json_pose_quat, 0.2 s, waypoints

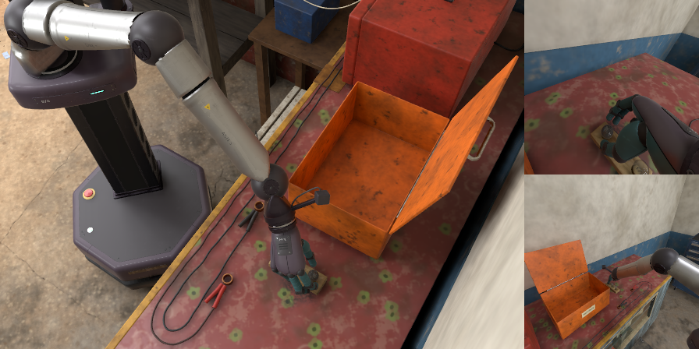R 627 484 54, 13 39 -91, 95 -32 0, 36, tips 15 23 124, 24 74 125, 6 74 125, -10 40 66, -21 39 59. Camera 1017 353 1137, -52 6 -85, 20 98 -5
{"arm": {"position": [0.627, 0.484, 0.054], "rotation": [0.122, -0.795, -0.569, -0.169], "gripper": 0.036, "thumb": [0.015, 0.023, 0.124], "index": [0.024, 0.074, 0.125], "middle": [0.006, 0.074, 0.125], "ring": [-0.010, 0.040, 0.066], "little": [-0.021, 0.039, 0.059]}}

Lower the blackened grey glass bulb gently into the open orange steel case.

{"arm": {"position": [0.627, 0.485, 0.047], "rotation": [0.122, -0.796, -0.569, -0.169], "gripper": 0.033, "thumb": [0.015, 0.021, 0.124], "index": [0.024, 0.072, 0.125], "middle": [0.006, 0.072, 0.125], "ring": [-0.010, 0.040, 0.067], "little": [-0.020, 0.039, 0.059]}}
